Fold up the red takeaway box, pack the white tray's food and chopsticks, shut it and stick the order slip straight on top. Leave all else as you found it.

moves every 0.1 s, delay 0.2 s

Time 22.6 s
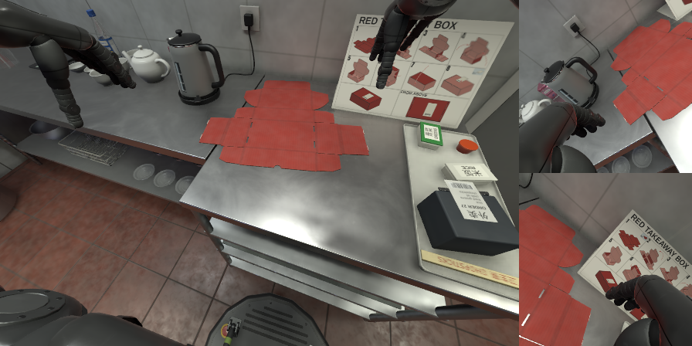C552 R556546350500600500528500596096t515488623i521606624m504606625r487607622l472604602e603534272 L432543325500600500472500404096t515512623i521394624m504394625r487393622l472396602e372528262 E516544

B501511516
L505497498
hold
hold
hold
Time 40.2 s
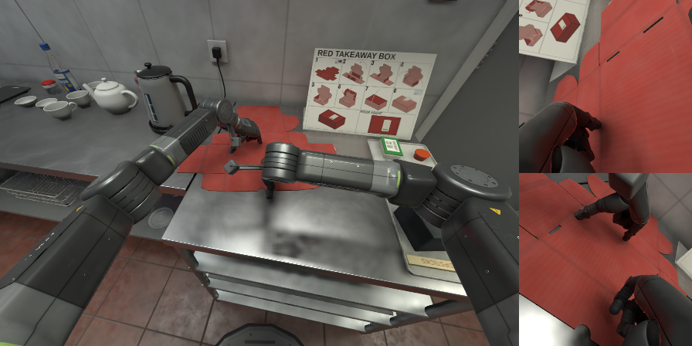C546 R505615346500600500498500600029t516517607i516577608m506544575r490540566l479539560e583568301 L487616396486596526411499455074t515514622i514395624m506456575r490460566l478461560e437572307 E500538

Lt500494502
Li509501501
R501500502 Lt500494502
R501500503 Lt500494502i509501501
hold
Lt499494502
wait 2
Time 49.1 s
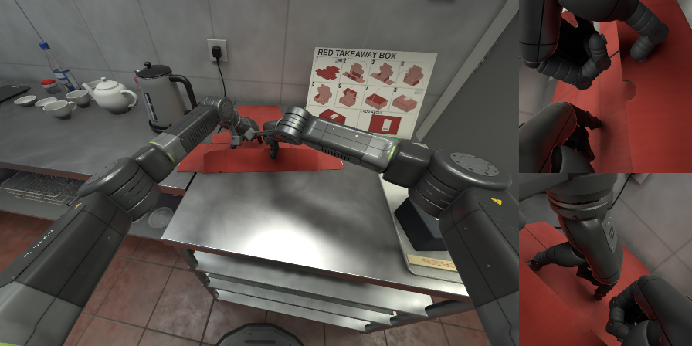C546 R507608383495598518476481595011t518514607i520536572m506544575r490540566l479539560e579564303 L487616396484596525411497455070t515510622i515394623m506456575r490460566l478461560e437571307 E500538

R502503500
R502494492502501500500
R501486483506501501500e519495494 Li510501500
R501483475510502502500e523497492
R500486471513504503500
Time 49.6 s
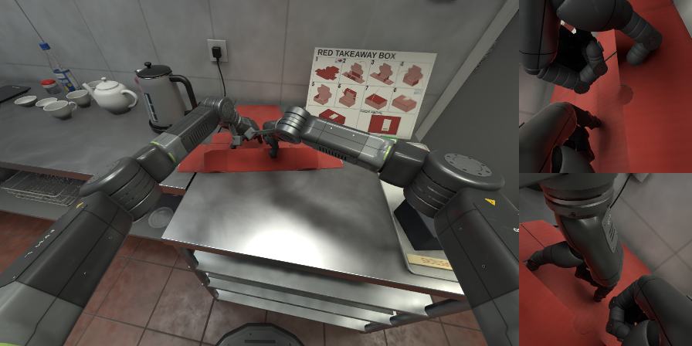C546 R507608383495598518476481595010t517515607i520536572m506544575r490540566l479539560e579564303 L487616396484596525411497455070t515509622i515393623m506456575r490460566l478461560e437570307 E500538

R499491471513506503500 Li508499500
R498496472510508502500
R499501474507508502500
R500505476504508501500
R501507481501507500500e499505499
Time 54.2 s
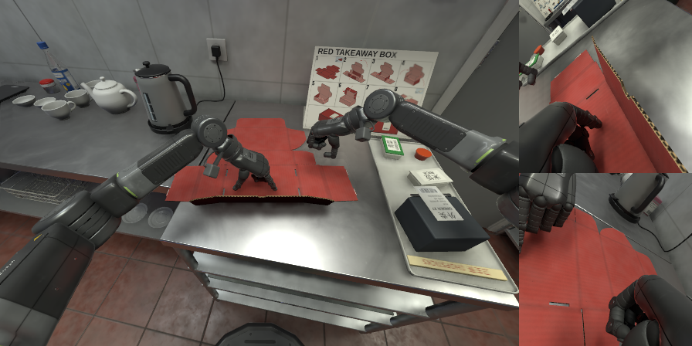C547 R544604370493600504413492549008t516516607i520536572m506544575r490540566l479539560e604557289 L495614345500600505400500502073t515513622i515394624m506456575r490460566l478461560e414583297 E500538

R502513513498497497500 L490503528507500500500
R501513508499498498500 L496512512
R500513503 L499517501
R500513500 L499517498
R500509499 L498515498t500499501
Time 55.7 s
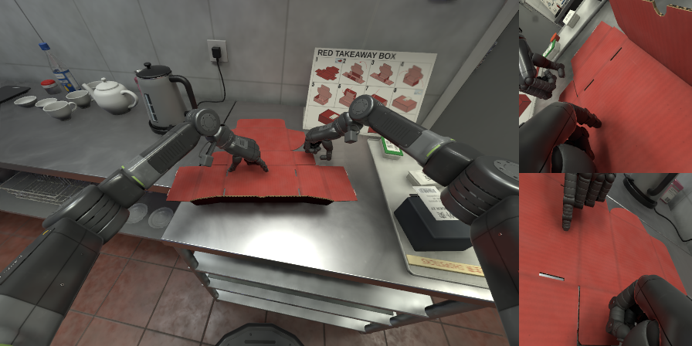C546 R546616379499600500410500544008t516516607i520536572m506544575r490540566l479539560e591563298 L489616364502598519400501502074t515514621i515394623m506456575r490460566l478461560e418582300 E500538

Lt502504499i503501501
hold
Lt502502499i503501500
Lt502501499i503502500
Lt502501500i503503501
Li503504502
Li503507503
Li503508503
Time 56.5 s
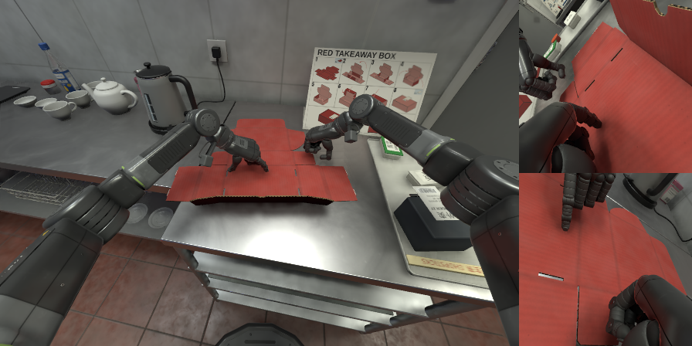C546 R546615379499600500410500544008t516516607i520536572m506544575r490540566l479539560e591562298 L490616364503598519400502502075t515515620i515395623m506456575r490460566l478461560e418582300 E500538

Li503509503
Li502510503
hold
Li502510503
Lt501499500i502510503
Li502511503
hold
Li503510502
hold
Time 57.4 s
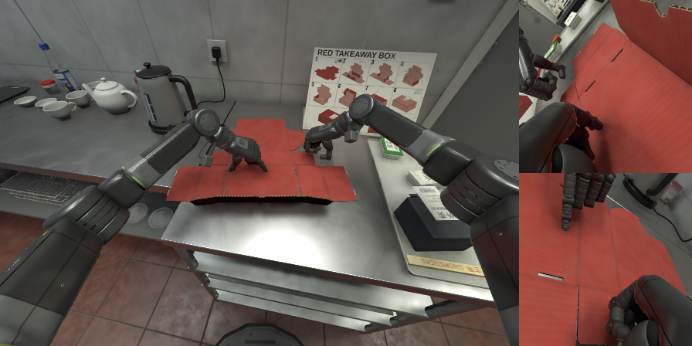C546 R546615379499600500410500544008t516516607i520536572m506544575r490540566l479539560e591562298 L490616364503598519400503502075t515517620i515397625m506456575r490460566l478461560e418582299 E500538

hold
hold
Li503512503
hold
hold
hold
Lt501500500
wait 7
R498505501
R497511502 Li504512503
R496514503500499499500 Lt502500500
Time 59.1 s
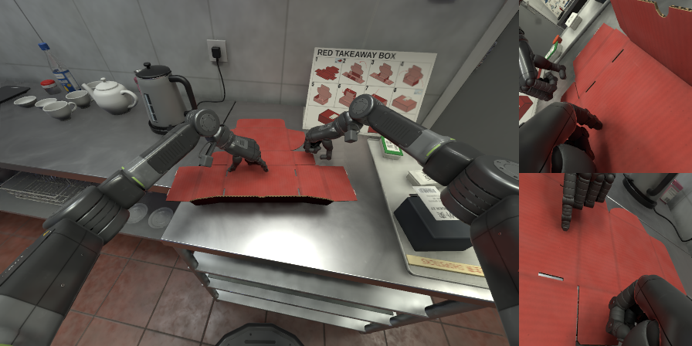C546 R546615379499600500410500544008t516516607i520536572m506544575r490540566l479539560e591562298 L490616364504598519400503502075t515517620i515397624m506456575r490460566l478461560e418582299 E500538

R495513503
R493508502500499500500
R492504500 Lt501499501
R490504499
R489504499 Li503512503
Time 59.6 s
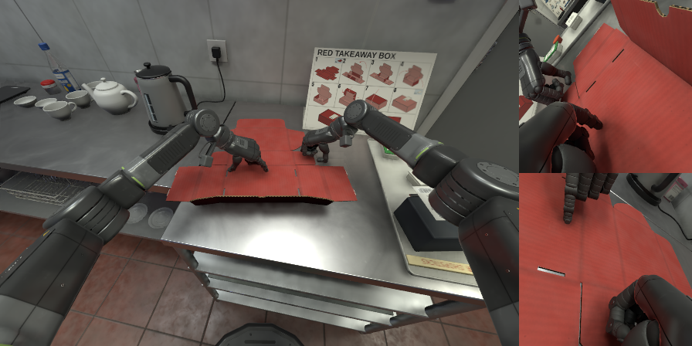C546 R544620380500600500410500543008t516517607i520536572m506544575r490540566l479539560e588565299 L490616364504598519400503502075t515517620i515397624m506456575r490460566l478461560e418582299 E500538

R492504500
R493504500
R494501500e500497501
R494499499
R494495500
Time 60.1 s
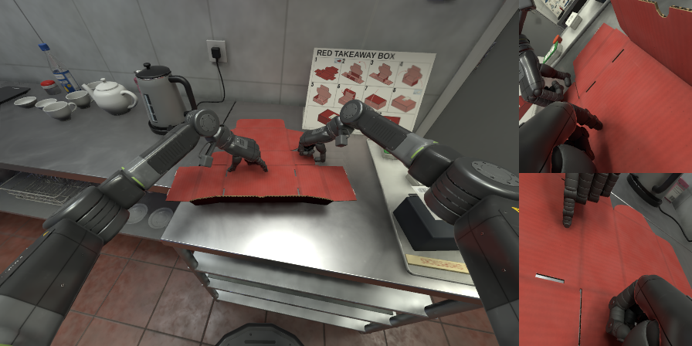C546 R542620381500600500410500543010t514515607i520536572m506544575r490540566l479539560e586565300 L490616365503598519400503502075t515517620i515397624m506456575r490460566l478461560e418583300 E500538

R494491500
R493486499
R491482499
R488481499
R486481500
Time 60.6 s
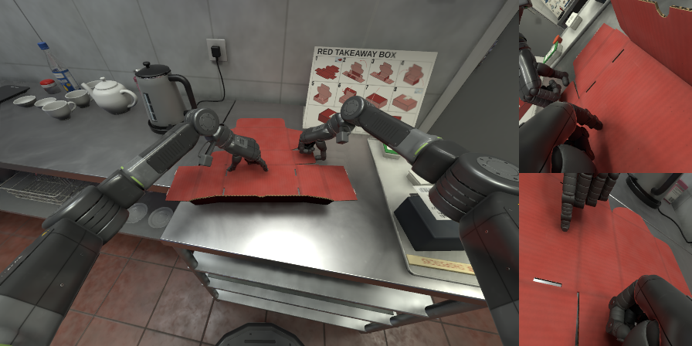C546 R541617380500600500410500543011t514514608i520536572m506544575r490540566l479539560e587562300 L490616364504598519400503502075t515517620i515397624m506456575r490460566l478461560e418582299 E500538

R484483499
R484485499
R487491499
R494498499
R504506499
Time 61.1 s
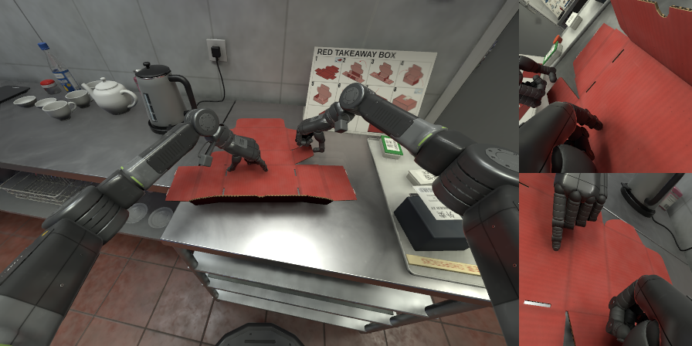C546 R538608380500600500410500543011t514514608i520536572m506544575r490540566l479539560e586558301 L490616364504598519400503502076t515517620i515397624m506456575r490460566l478461560e418582299 E500538

R512512500
R517516500501500502500
R517516500502500504500
R513519499504500508500
R507521499505500511500e513519490
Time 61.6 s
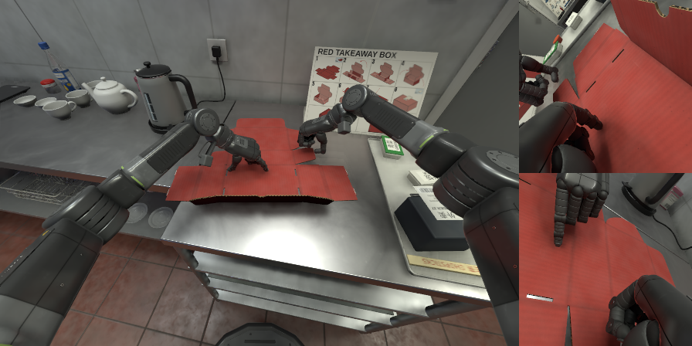C546 R541611380499600500410499543008t515516607i520536572m506544575r490540566l479539560e588560299 L490616364504598519400503502076t515517620i515397624m506456575r490460566l478461560e418582299 E500538

R502515499504500508500
hold
hold
hold
hold
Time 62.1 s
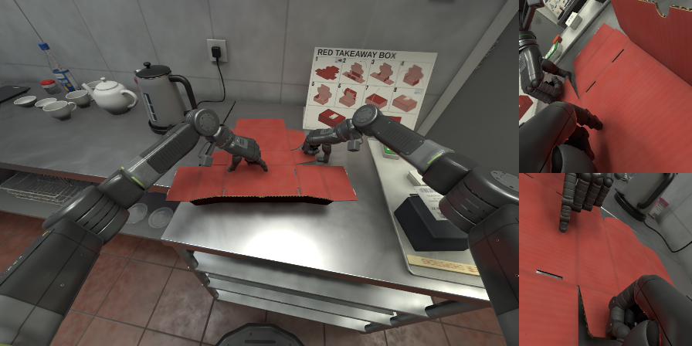C546 R544619380487599506410486542008t516516607i520536572m506544575r490540566l479539560e593567296 L490616364504598519400503502075t515517620i515397624m506456575r490460566l478461560e418582299 E500538

hold
R499500500
R498500499
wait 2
R500500500 Lt500499500
hold
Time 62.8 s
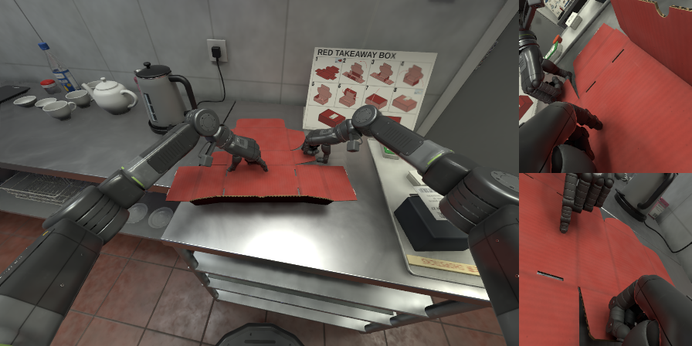C546 R544619380487599506410486542008t516517607i520536572m506544575r490540566l479539560e593567296 L490616364504598519400503502075t515517620i515397624m506456575r490460566l478461560e418582299 E500538

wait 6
R494500500500500501500
R489500501501500502500 Lt501499501
R486500501501500502500
R486498501
R482488502499500498500
R478476502498500495500
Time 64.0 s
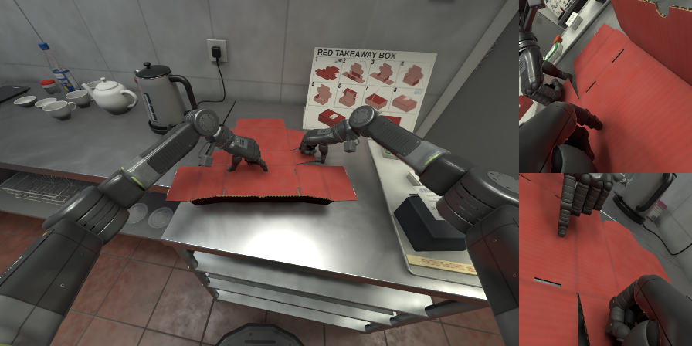C546 R541619380486599507411484542008t516517607i520536572m506544575r490540566l479539560e592568297 L490616364504598519400503502075t515517620i515397624m506456575r490460566l478461560e418582299 E500538

R473469501498500495500
R470472500
R465481501
R462490501e481492508
R461502501e478497508
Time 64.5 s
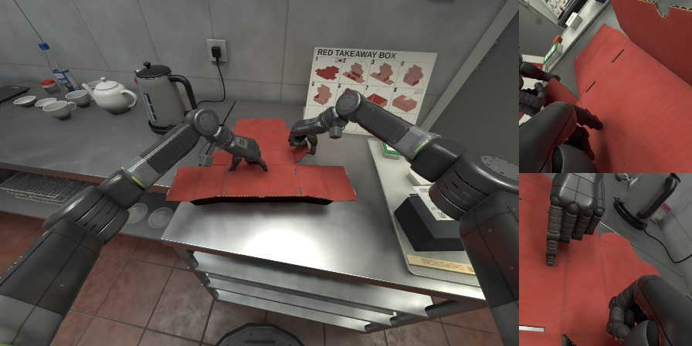C546 R530609381491599504410490542009t516516607i520536572m506544575r490540566l479539560e586562300 L490616364504598519400503502075t515517620i515397624m506456575r490460566l478461560e418582299 E500538

R464510501
R469520501
R475524500
R485518500
hold
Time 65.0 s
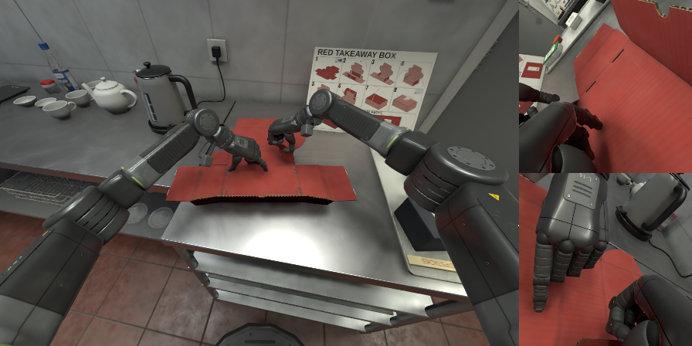C546 R512611381491599504410490542009t516516607i520536572m506544575r490540566l479539560e576561304 L490616364504598519400503502075t515517620i515397624m506456575r490460566l478461560e418582299 E500538

hold
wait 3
Lt500498500
hold
hold
hold
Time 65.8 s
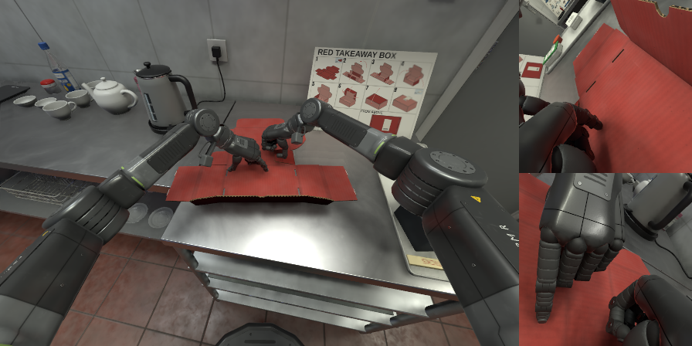C546 R509615381491599504410490542008t516517607i520536572m506544575r490540566l479539560e573564304 L490616364504598519400503502075t515517619i515397624m506456575r490460566l478461560e418582299 E500538

hold
R501498500t501502500i501500503
R507489500t503510499i501518529
R515480500t502507499i497536534 Lt501499501
R523478500t499499501i496536526
R528481499t496488509i494533518
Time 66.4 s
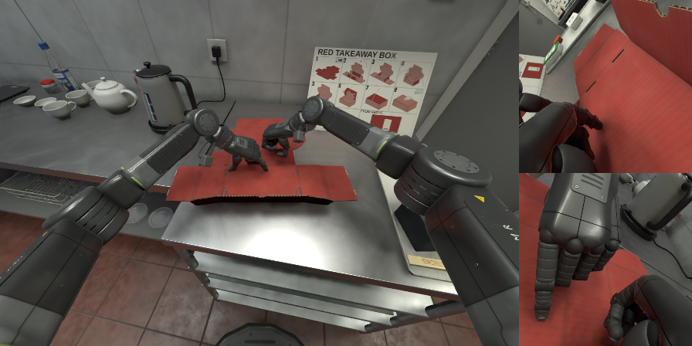C546 R510613381491599504410490542006t518522607i522543591m506544575r490540566l479539560e574563304 L490616364504598519400504502075t515516619i515397624m506456575r490460566l478461560e418582299 E500538

R528480500t497484515i497524519e518489495 Lt501499501
R525475498t499481515i498521515e517486495
R519472490501500502500t503479509i500516507e525486491
R514471478501499504500t502482502i501511501
R510475460502499506500t500489499i501509498
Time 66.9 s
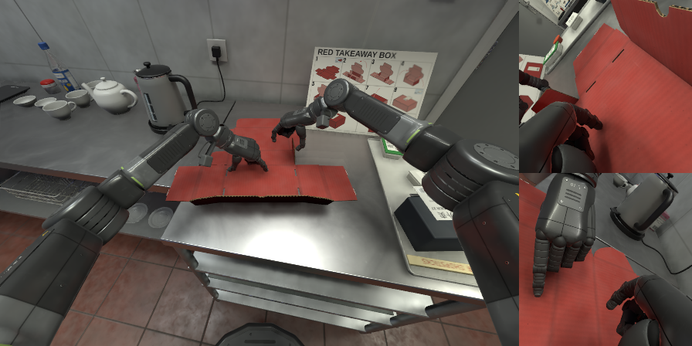C546 R522603381491599505410489542046t515506621i515592624m506544575r490540566l479539560e582558302 L490616364504598519400504502075t515517619i515397624m506456575r490460566l478461560e418582299 E500538

R508481446503499508500
R506485439504499510500t499498499e557502460
R506485438504498510500e550502458
R505485438503498510500e544502457
R505485437503498510500e540503454
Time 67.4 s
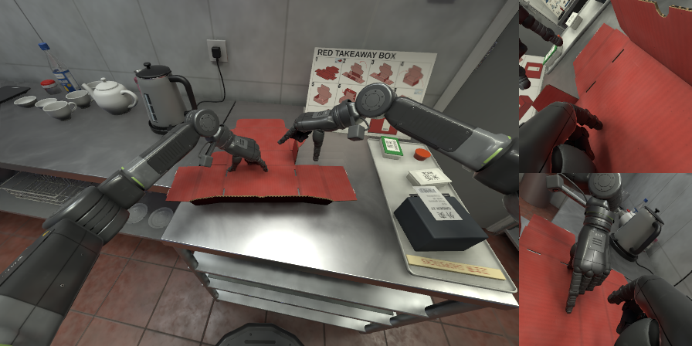C546 R527591358478597511412476540070t516488623i516602625m506544575r490540566l479539560e606555289 L490616364504598519400503502075t515517619i515397624m506456575r490460566l478461560e418582299 E500538

R505486437503498511500e536502452
R505487441504498510500
R504500451503499508500
R502516465501499506500
R500529481500499504500
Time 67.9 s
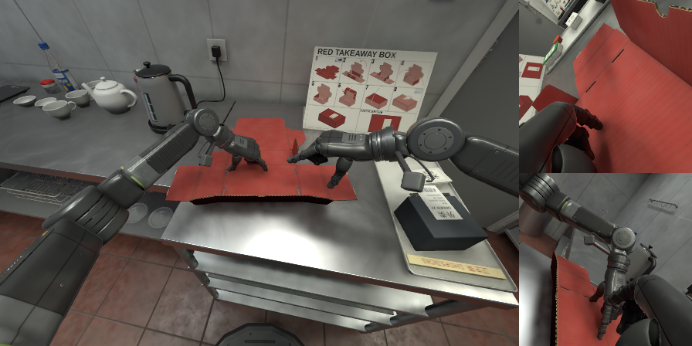C546 R529584331463592516416460536070t515488623i516602625m506544575r490540566l479539560e625556265 L490616364504598519400503502075t514517619i515397624m506456575r490460566l478461560e418582299 E500538

R499534494 Li504512503
R498537500
R498536501
R499524501
R500510501
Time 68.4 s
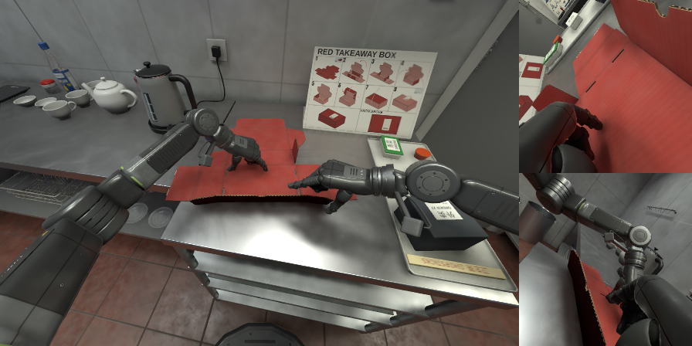C546 R530596321458589518418454534070t515488623i516602625m506544575r490540567l479539560e629561257 L490616364504598519400503502075t514517619i515397624m506456575r490460566l478461560e418582299 E500538

Lt502499501
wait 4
R499499501
R498499502
hold
R499500501
hold
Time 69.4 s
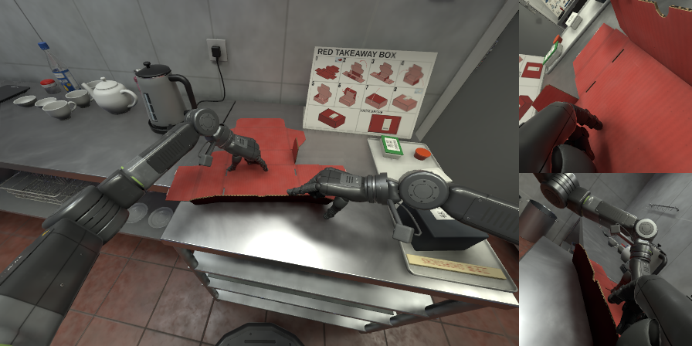C546 R530602321458589517418454534070t515488623i516602625m506544575r490540567l479539560e629564257 L490616364504598519400503502075t515517620i515397624m506456575r490460566l478461560e418582299 E500538

Lt502499500
hold
Li504512503
hold
hold
Lt502499501
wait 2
R500500509500504500500 Lt503499501
R503500520500510500500e498492506
R505499528500513500500
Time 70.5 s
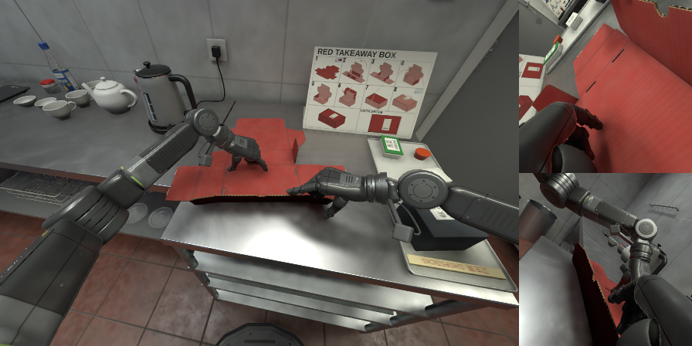C546 R530603321458589517418454534070t515488623i516603625m506544575r490540566l479539560e629564257 L490616364504598519400504502075t515517619i515397624m506456575r490460566l478461560e418582299 E500538

R506499530500512499500
R504499530500503499500
R501497531500492499500e488517519
R495495530500484500500t499500500
R488495528500481500500
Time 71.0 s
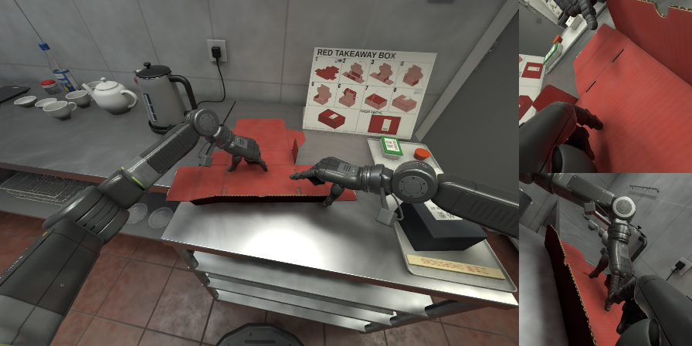C546 R532603334461589523424455546071t516488623i516603625m506544575r490540566l479539560e627562262 L490616365504598519400503502075t515517619i515397624m506456575r490460566l478461560e418582300 E500538

R481494524501481501500
R475495519501481500500
R472496512500482500500t498502500
R469497507500483500500
R468498500500484500500t498502500e471501526
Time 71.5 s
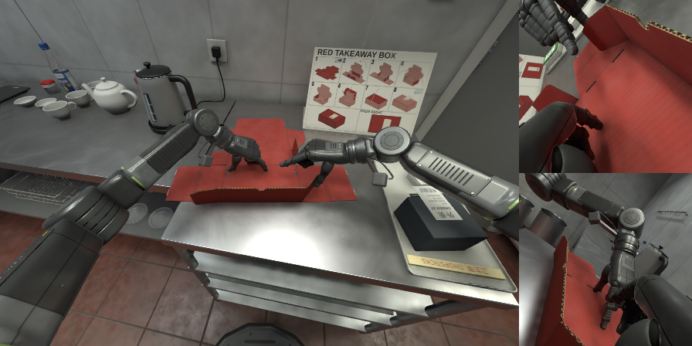C546 R526601346456589511414454521072t516486622i516603625m506544575r490540566l479539560e615571277 L490616364504598519400503502075t515517619i516397624m506456575r490460566l478461560e418582299 E500538

R469499494500484500500t498502500
R471500489500485500500t499502500
R474500484500485500500t499504501
R478500479500486500500t500505501
R482501475500486500500
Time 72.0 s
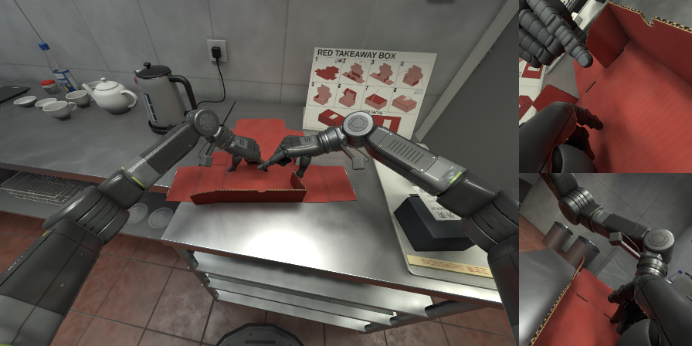C546 R511600345454589498411454496070t514488622i516603625m506544575r490540566l479539560e601573290 L490616364504598519400503502075t515517619i516397624m506456575r490460566l478461560e418582299 E500538

R485502473500487500500t501503501
R488503474500489500500e497501502
R493502480500492500500t502501501
R497501490
R499500497
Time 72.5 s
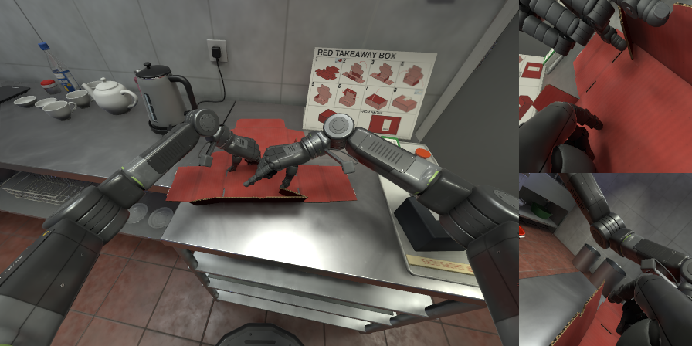C546 R503601333456589488414454476067t514492623i516603625m506544575r490540567l479539560e596575292 L490616364504598519400504502075t515517619i516397624m506456575r490460566l478461560e418582299 E500538

Rt502500499 Li503512503
hold
hold
Rt501500500
R500500499
